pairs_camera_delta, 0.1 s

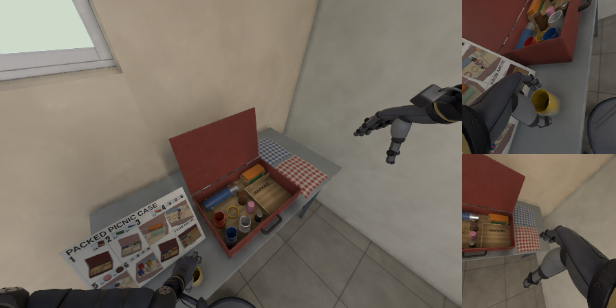R 394 -26 425, 0 75 67, -5 -67 74, 96, tips 15 -12 123, 21 106 124, 4 106 125, -13 107 122, -28 104 102. L -147 475 611, 0 74 67, -19 65 -73, 73, tips 15 -3 125, 24 -90 126, 6 -91 126, -10 -40 66, -21 -39 60. Base. Head -3 42. Camera 828, 0 -75 -67

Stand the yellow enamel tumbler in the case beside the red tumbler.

R: position x=+0 y=+0 z=+0 thumb thumb_x=+0 thumb_y=+0 thumb_z=+0 | L: position x=+0 y=+0 z=+0 grip=-5 thumb thumb_x=+0 thumb_y=-4 thumb_z=+0 index index_x=+0 index_y=+4 index_z=+0 middle middle_x=+0 middle_y=+5 middle_z=+0 ring ring_x=+0 ring_y=+0 ring_z=+0 little little_x=+0 little_y=+0 little_z=+0 | base forward=+0 left=+0 turn_left=+0.0
